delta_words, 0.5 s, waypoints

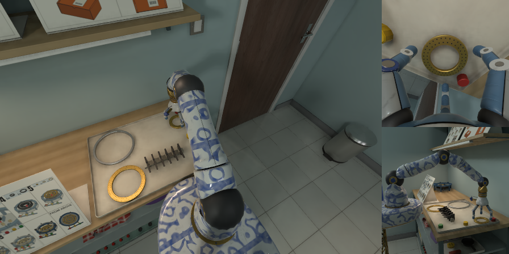R -84 757 662, 0 100 -1, -47 1 88, 118, tips 0 -67 146, 58 33 147, -58 33 147. Base. Camera 1600, 0 79 61, 100 0 0

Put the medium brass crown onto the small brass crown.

R right 1 down 27 away 1 tipaway 0 open 1t500501500i499500500m500500500
